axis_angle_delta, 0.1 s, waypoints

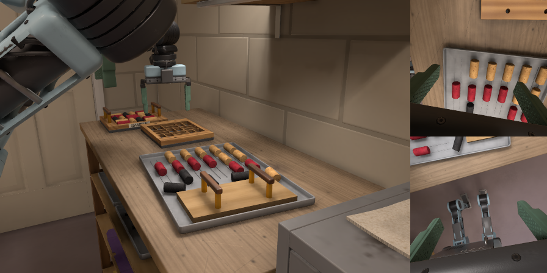R 342 -128 289, 0 0 -100, 0 -100 0, 110. L 545 147 155, 0 -1 -100, 98 -17 0, 110. Base. Camera 254 -790 369, 38 87 -30, 91 -41 -2

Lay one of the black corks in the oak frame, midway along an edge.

right position: 0.0 0.0 0.0
left position: 0.6 -2.1 -1.4; rotation: 0.00 0.01 1.00 12.4
